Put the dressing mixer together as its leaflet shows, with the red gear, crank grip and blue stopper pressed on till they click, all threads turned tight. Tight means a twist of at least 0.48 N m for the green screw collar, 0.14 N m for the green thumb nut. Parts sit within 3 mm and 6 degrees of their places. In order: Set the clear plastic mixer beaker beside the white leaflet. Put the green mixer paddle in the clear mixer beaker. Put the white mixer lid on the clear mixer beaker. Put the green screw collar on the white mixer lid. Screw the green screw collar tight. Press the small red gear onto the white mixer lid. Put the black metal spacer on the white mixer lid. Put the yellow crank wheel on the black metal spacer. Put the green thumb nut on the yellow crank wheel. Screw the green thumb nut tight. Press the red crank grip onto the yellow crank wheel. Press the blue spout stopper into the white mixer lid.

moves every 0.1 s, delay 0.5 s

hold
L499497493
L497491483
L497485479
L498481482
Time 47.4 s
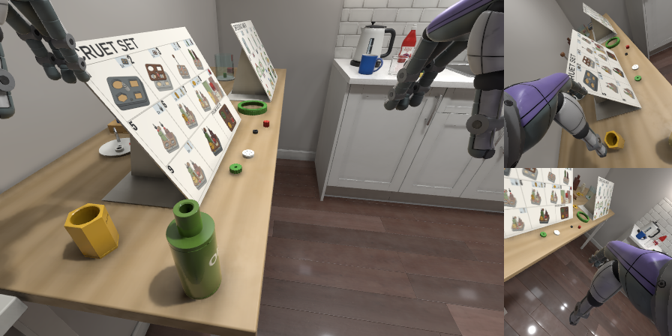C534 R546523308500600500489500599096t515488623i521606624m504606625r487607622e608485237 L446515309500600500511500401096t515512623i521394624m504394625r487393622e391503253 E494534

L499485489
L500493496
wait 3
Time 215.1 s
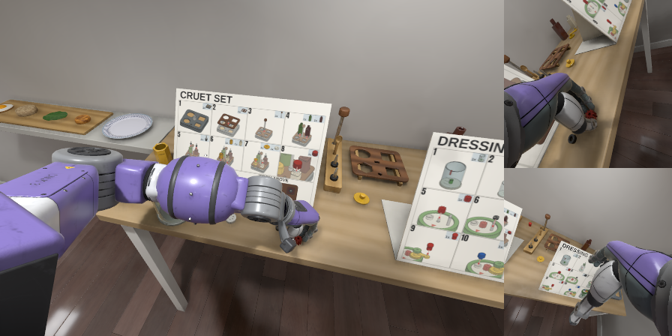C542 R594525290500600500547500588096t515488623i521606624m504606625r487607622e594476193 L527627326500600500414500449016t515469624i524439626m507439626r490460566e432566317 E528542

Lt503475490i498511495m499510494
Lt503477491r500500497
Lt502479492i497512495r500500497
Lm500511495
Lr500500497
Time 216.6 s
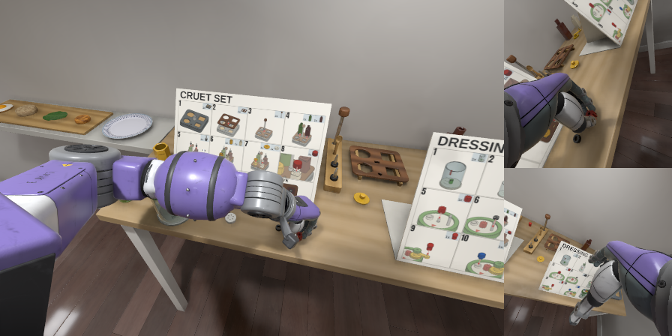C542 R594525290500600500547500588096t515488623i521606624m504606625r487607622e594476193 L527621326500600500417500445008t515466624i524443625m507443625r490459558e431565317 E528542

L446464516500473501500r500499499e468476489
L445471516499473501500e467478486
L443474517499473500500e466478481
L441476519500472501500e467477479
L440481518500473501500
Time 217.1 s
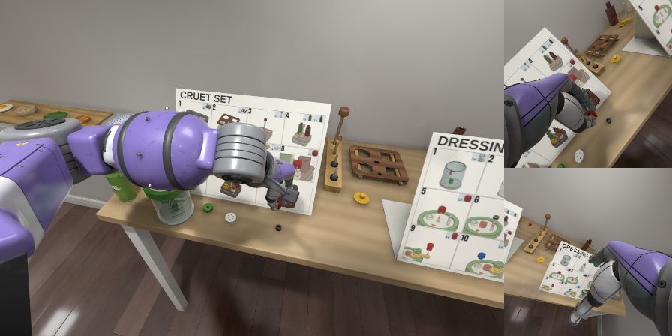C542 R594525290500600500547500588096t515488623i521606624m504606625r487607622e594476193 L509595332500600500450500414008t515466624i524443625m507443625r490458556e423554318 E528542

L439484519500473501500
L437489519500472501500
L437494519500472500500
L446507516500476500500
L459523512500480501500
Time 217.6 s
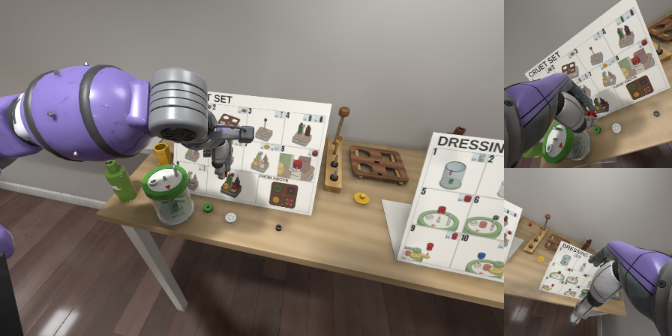C542 R594525290500600500547500588096t515488623i521606624m504606625r487607622e594476193 L480580340500600500496500400008t515466624i524443625m507443625r490457556e405541309 E528542

L476532507500487501500
L489531503500494501500
L498521500
L501509500500500500500
L501502500
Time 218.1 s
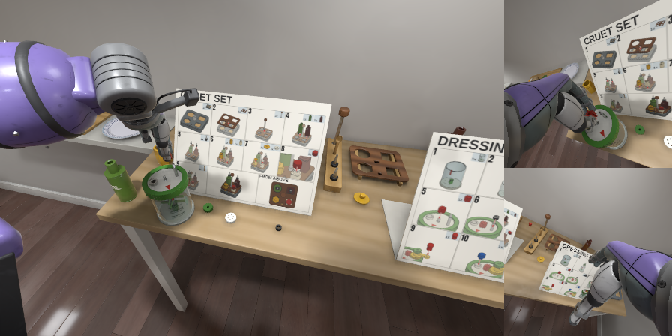C542 R594525290500600500547500588096t515488623i521606624m504606625r487607622e594476193 L448579349501600500543500410008t515466624i524443625m507443625r490457556e391533295 E528542

hold
hold
L500501499501500501500
L500503499
L500504499501500502500
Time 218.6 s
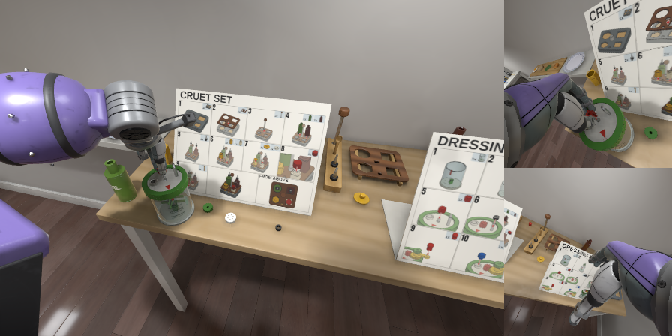C542 R594525290500600500547500588096t515488623i521606624m504606625r487607622e594476193 L444590350500600500551500414008t515466624i524443625m507443625r490457556e390533293 E528542

L500504500501500502500
L500504500501500501500
L500504500
L500505499
L500506500
L500505500
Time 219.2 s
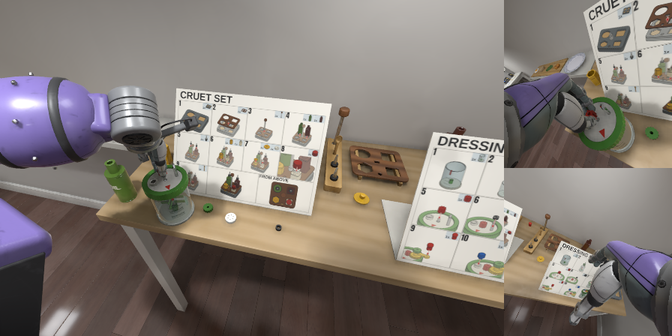C542 R594525290500600500547500588096t515488623i521606624m504606625r487607622e594476193 L444591350498600501551502414008t515466624i524443625m507443625r490457556e391534294 E528542

L500505500
L500505500
L500506500
L500504500
L500500500
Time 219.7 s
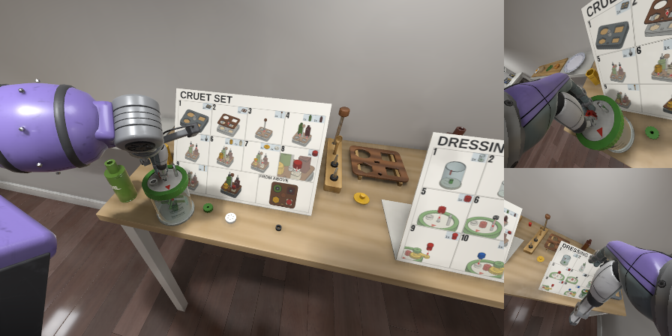C542 R594525290500600500547500588096t515488623i521606624m504606625r487607622e594476193 L444594350497600502551503414008t515466624i524443625m507443625r490457556e391535294 E528542

hold
hold
hold
hold
hold
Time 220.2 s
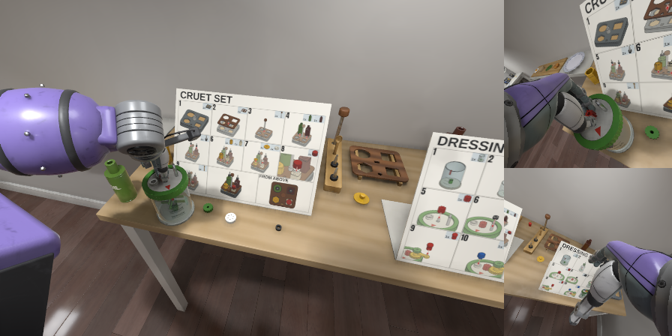C542 R594525290500600500547500588096t515488623i521606624m504606625r487607622e594476193 L444595350497600502551503414008t515466624i524443625m507443625r490457556e391535295 E528542

hold
L500502500t503478492m498512494
L500504500
L501505499
L500506499
L500508500
L500509500
L500510500
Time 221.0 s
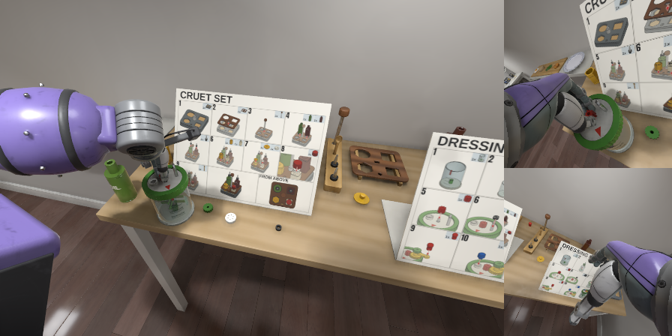C542 R594525290500600500547500588096t515488623i521606624m504606625r487607622e594476193 L444595350497600502551503414007t515466624i524443625m506444625r490457556e391535295 E528542

L500511499t502478492m501509496
hold
L500509499
hold
hold
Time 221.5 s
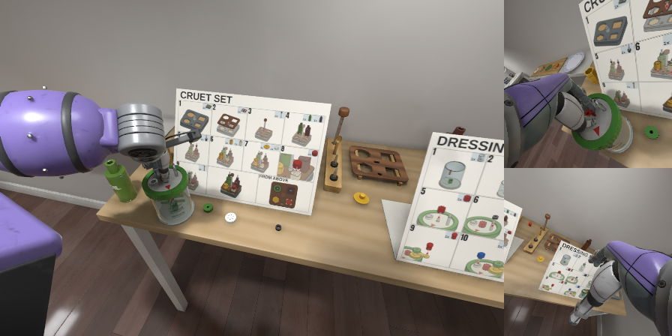C542 R594525290500600500547500588096t515488623i521606624m504606625r487607622e594476194 L444596351497600502551503414006t516465624i524444625m504445624r490457556e391535295 E528542

L500505499t501485495i498508497m500506497
L500501500t500496499i500502499m500502499
L500500500t500501500i500499500m500499500
Lt500502500i500499500m500499500
Lt500502500i499498500m500498500
Lt500502500i500498500m500497500
Lt500506500i500492500m500491500r500501502
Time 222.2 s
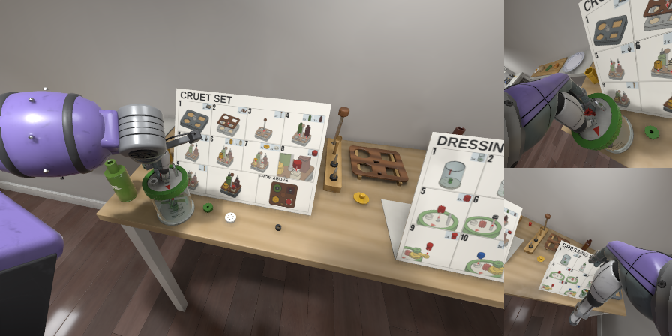C541 R594525290500600500547500588096t515488623i521606624m504606625r487607622e594476194 L444597351497600502551503414007t516465624i524443625m505445624r490457556e391536295 E528542

L500499501t499508500i500489500m501488501r500502506
L500488500t499508500i500492500m501491501r500502508
L500476500t499504500r500502506
L500472500t499500500r500501505
L500476500
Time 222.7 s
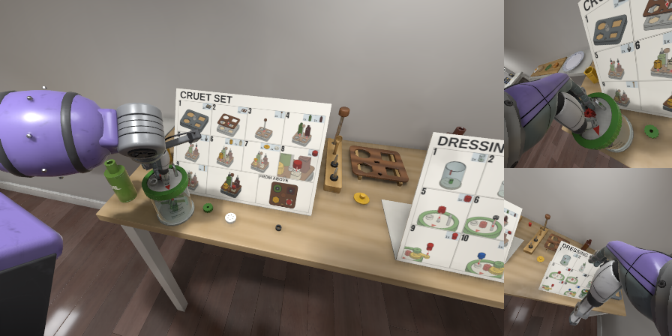C542 R594524290500600500547500588096t515488623i521606624m504606625r487607622e594476193 L444597350497600502551503414013t516469624i524440625m505442624r490457556e391535295 E528542

L500486500
L500496500
hold
hold
Lt500501501i499498501
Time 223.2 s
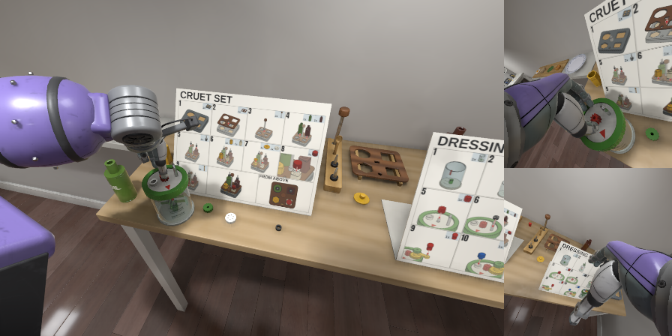C542 R594524290500600500547500588096t515488623i521606624m504606625r487607622e594476193 L444589350497600502551503414031t515477624i524431625m506431625r490460564e391534294 E528542

Lt500509502i498489502m500507496
Lt500521502i496476502m499522478
Lt500530499i496470498m499523463
Lt500528497i494475496m500515459
Li495487496
Lm501502489
Lm501501494
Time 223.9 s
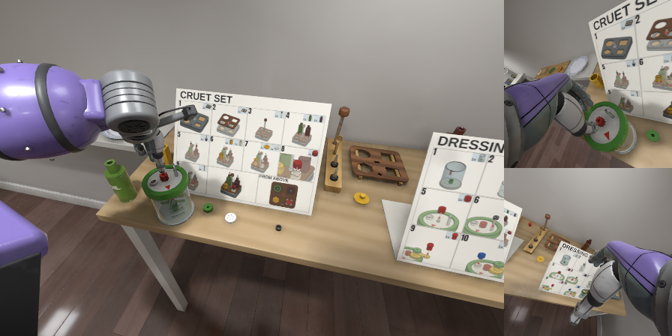C542 R594525290500600500547500588096t515488623i521606624m504606625r487607622e594476193 L444585350497600502551503414033t515478625i523427627m506432624r490460566e390533294 E528542

hold
L500493500t500495501i499506501
L500480500t500490501i499512501
L510471498t500487501i499511501
L528471494t500489498i500512496
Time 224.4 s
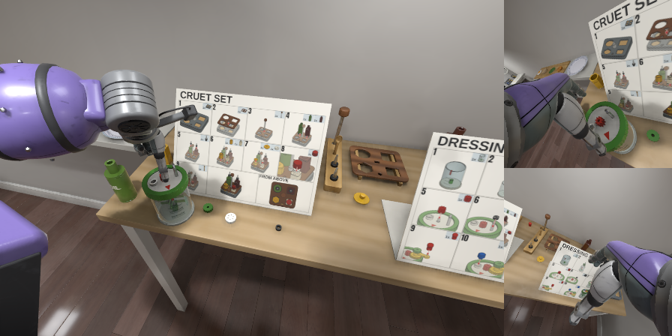C542 R594525290500600500547500588096t515488623i521606624m504606625r487607622e594476193 L444585350497600502551503414071t515511623i516395624m506456578r490460566e391533294 E528542

L542480492t500489493i500513488
L544493492t500488486i501514483
L542503492499500499500t501489485i502511487e533506531
L542508491t501490489i502510494e533491529
L549512490t501488494i501510498e541485532
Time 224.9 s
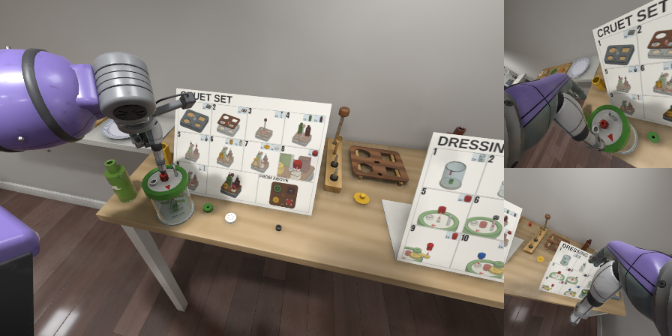C542 R594525290500600500547500588096t515488623i521606624m504606625r487607622e594476193 L446578350497600502551503414057t515502624i515405625m506456574r490460566e391533295 E528542

L556519488t501490498i500506500e552489533
L558523489t501496499i501504500e556494529
L557529488i500502500e559494524
L554534488499500499500i500501500e559490519
L549538490t500498500e557487513
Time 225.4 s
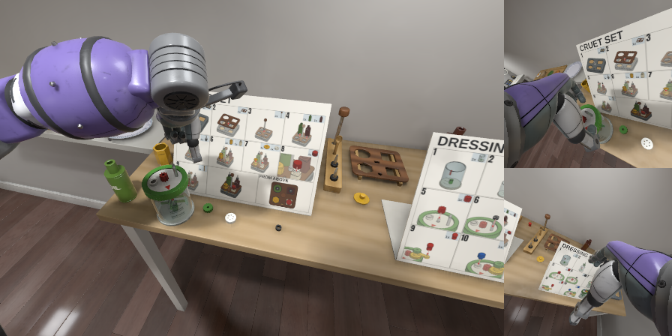C542 R594524290500600500547500588096t515488623i521606624m504606625r487607622e594476193 L468574346498600501551502414029t516484609i517425608m506456574r490460566e408537312 E528542

L544545491t500499499i501502499e556492508
L537549492500500499500t500499500i500500499e549508503
L527551494t500499499i500502499e536523500
L517549496t500498500i499499500e523528498
L509540498i500499501e513524498
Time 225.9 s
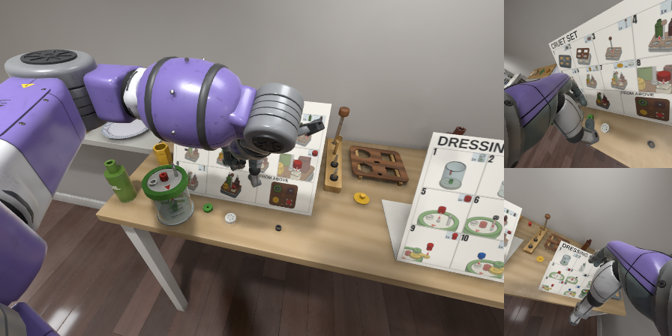C542 R594525290500600500547500588096t515488623i521606624m504606625r487607622e594476193 L497588340498600501551501414018t517477606i517432608m506456574r490460566e437532327 E528542

L503526499e505516498
L500513499500500499500e500507499
L500503500
hold
hold
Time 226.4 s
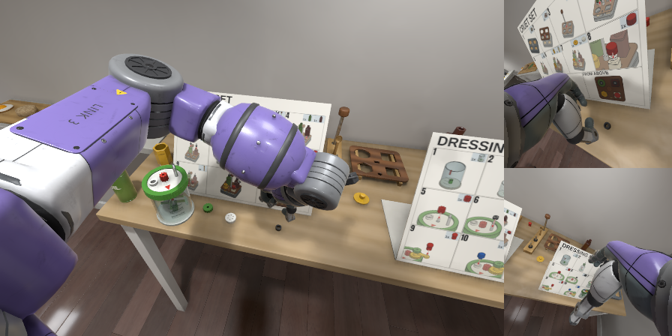C542 R594525290500600500547500588096t515488623i521606624m504606625r487607622e594476193 L515613336499600500551501414015t517474606i517434607m506456574r490460566e461538329 E528542

L499511499
L498521499499501499500
L498524499
L499519501
L500511500
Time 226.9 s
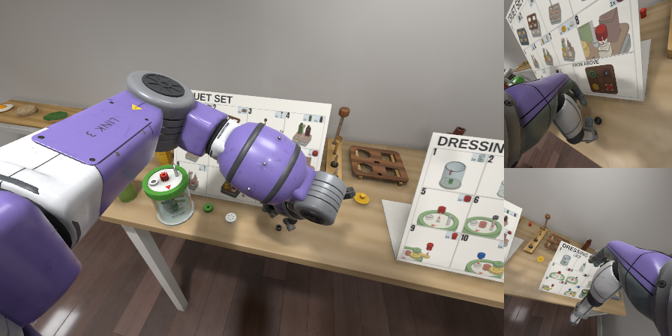C542 R594525290500600500547500588096t515488623i521606624m504606625r487607622e594476193 L516620336500600500551500414014t517473606i517432608m506456574r490460566e463542328 E528542

hold
hold
hold
L499501500
hold
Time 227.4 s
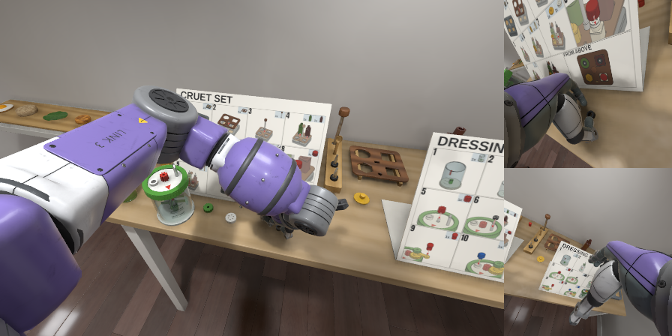C542 R594525290500600500547500588096t515488623i521606624m504606625r487607622e594476193 L515630336500600499550499414014t517473606i517432608m506456574r490460566e463547327 E528542

L500501500
hold
L500501500
L500501500
L500501500
hold
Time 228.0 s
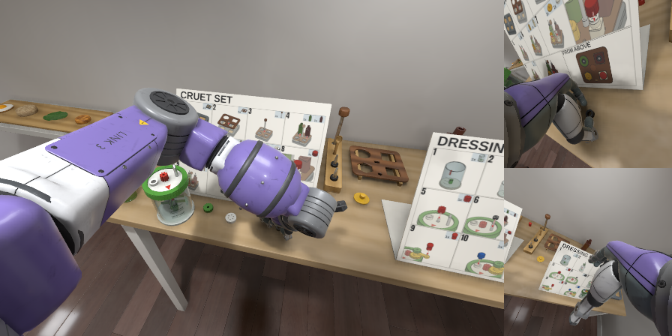C542 R594525290500600500547500588096t515488623i521606624m504606625r487607622e594476193 L515630336500600499550499414014t517473606i517432608m506456574r490460566e463548327 E528542

hold
Lt500498501i500503500
Lt500496501i500505500
Li500505500
Lt501497500i501505500
Lt501498500i501505500
Lt501498500i501505500
Lt500498500i501505500
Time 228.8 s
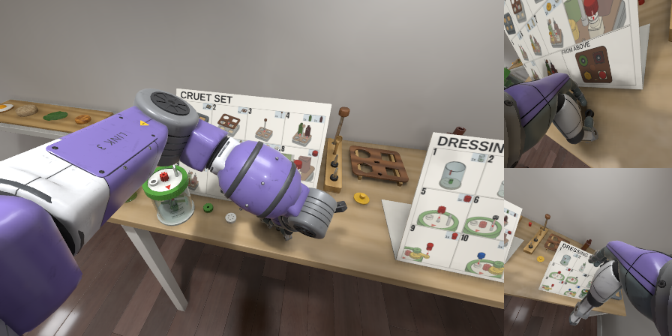C542 R594525290500600500547500588096t515488623i521606624m504606625r487607622e594476193 L515631336500600499550499414013t517473606i517434608m506456574r490460566e463548327 E528542

Lt499497500i500505500
Lt500500499i500501499
L500501500t500498497i500503497m500500498r500500499
Lt501497497i501504497m500500497r500500497
Li500503499m500500497
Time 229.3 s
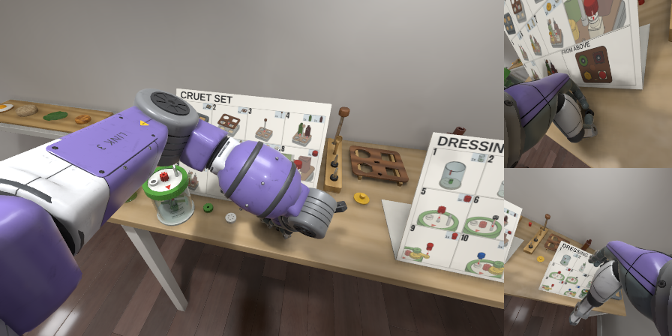C542 R594525290500600500547500588096t515488623i521606624m504606625r487607622e594476193 L515631336500600499550499414004t518468607i519441608m506456574r490460566e463548327 E528542

Lt500498499m500500497r500500497
L500501500m500500497r500499498
Li501504498m500500497r500499498
hold
hold
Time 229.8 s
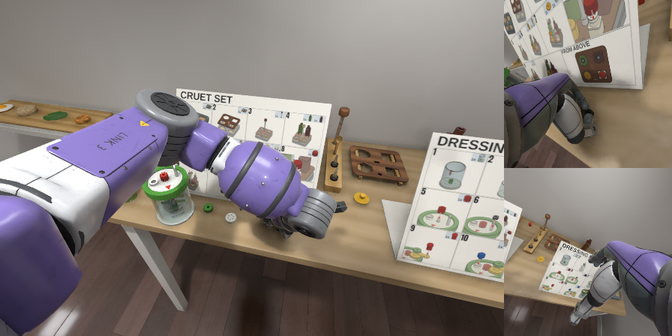C542 R594525290500600500547500588096t515488623i521606624m504606625r487607622e594476193 L515631336500600499550499414004t518468606i518442608m507456572r490460564e463548327 E528542

Lt499498499i501505498r500500499
Lm500500499
Lt499497498m500500498r500499498
Li501505497r500499498
L500499500m500499498r500499498
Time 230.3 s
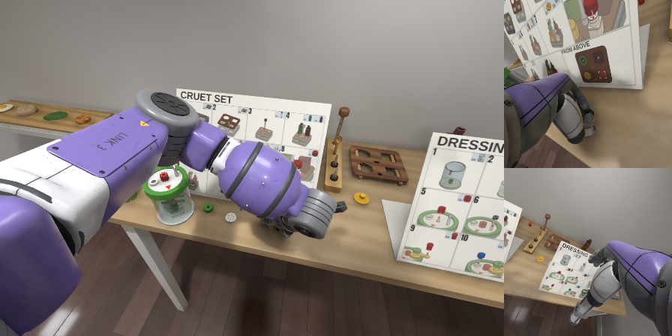C542 R594525290500600500547500588096t515488623i521606624m504606625r487607622e594476193 L515631336500600499550499414004t519468607i518442608m507456568r490459561e463548327 E528542

L499489500500501500500
L498475501501503500500
L494461502500507500500
L487452504500511500500e473467505
L478449506500513500500e461463502
